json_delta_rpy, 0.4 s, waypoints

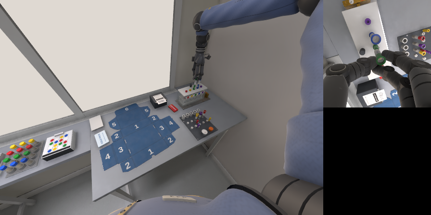R 854 -387 239, -13 0 -99, -99 2 13, 0, tips 0 -9 174, 15 17 178, -15 0 173. Base. Camera 140 -18 667, 70 -10 -71, -14 -99 0

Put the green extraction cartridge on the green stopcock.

{"arm": {"position": {"x": -1.4, "y": 0.2, "z": -6.8}, "rotation": {"roll": 0.1, "pitch": -0.1, "yaw": 0.0}, "thumb": {"thumb_x": 0.0, "thumb_y": 24.1, "thumb_z": -13.2}, "index": {"index_x": 0.0, "index_y": -30.9, "index_z": -15.0}, "middle": {"middle_x": 0.0, "middle_y": -13.5, "middle_z": -7.7}}}
